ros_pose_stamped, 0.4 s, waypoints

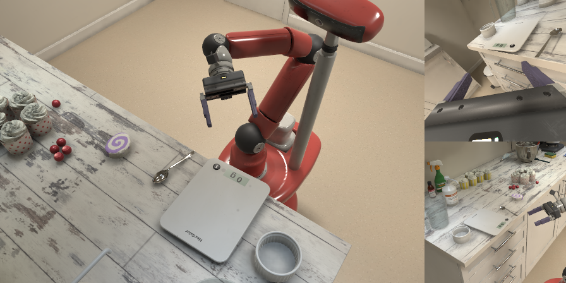R 291 60 951, 63 71 -32, 70 -70 -15, 110. Camera 831 401 1596, -52 -39 -76, -60 80 0
pose: {position: {x: 0.2911, y: 0.0596, z: 0.9514}, orientation: {x: -0.765, y: -0.273, z: -0.514, w: 0.278}}
gripper: {position: 0.1100}

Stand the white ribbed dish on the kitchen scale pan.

pose: {position: {x: 0.3971, y: 0.1786, z: 0.9810}, orientation: {x: -0.821, y: -0.350, z: -0.399, w: 0.212}}
